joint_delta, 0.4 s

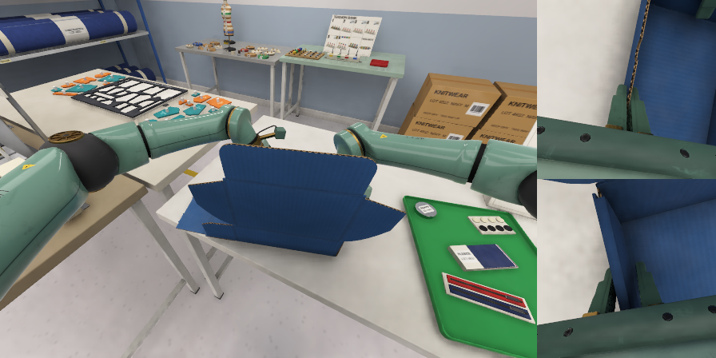R joints 100 22 -105 75 -103 105 -160, 506 -123 836, -37 2 -93, 5 100 0, 25. L joints 94 21 -93 65 -91 75 -76, 611 45 862, -2 -49 -87, -100 4 0, 3. Torso joints 248. Base. Head 7 44. Camera 186 11 1287, 71 9 -69, 13 -99 0

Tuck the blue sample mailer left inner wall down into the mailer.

R500499499497502503496475 L494500499502499493503527 B500500500
